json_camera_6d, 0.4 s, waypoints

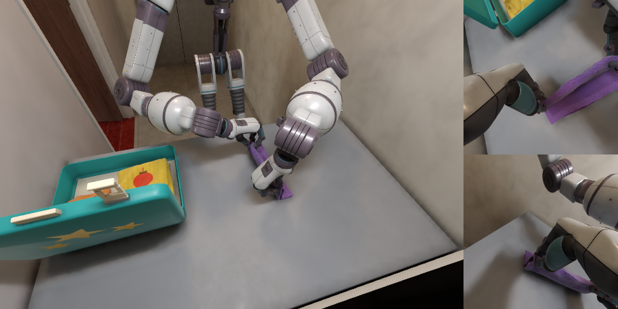R 83 -46 842, 30 53 79, 90 -43 -5, 0, tips 20 43 154, 31 61 154, 5 61 154. L 146 106 716, 43 46 78, 85 -51 -16, 0, tips 21 -45 155, 29 -64 155, 6 -63 154. Base. Camera 690, 2 -65 -76
{"right": {"position": [0.083, -0.046, 0.842], "rotation": [-0.313, -0.729, 0.608, 0.902, -0.430, -0.051], "gripper": 0.000, "thumb": [0.020, 0.043, 0.154], "index": [0.031, 0.061, 0.154], "middle": [0.005, 0.061, 0.154]}, "left": {"position": [0.146, 0.106, 0.716], "rotation": [-0.316, -0.727, 0.610, 0.846, -0.507, -0.164], "gripper": 0.000, "thumb": [0.021, -0.045, 0.155], "index": [0.029, -0.064, 0.155], "middle": [0.006, -0.063, 0.154]}, "base": [0.000, 0.000, 0.000]}

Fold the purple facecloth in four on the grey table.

{"right": {"position": [0.064, -0.031, 0.852], "rotation": [-0.313, -0.728, 0.609, 0.911, -0.412, -0.024], "gripper": 0.000, "thumb": [0.025, 0.073, 0.143], "index": [0.029, 0.044, 0.146], "middle": [0.006, 0.055, 0.150]}, "left": {"position": [0.127, 0.122, 0.726], "rotation": [-0.315, -0.725, 0.612, 0.847, -0.506, -0.163], "gripper": 0.001, "thumb": [0.024, -0.077, 0.143], "index": [0.029, -0.044, 0.147], "middle": [0.006, -0.056, 0.150]}, "base": [0.000, 0.000, 0.000]}
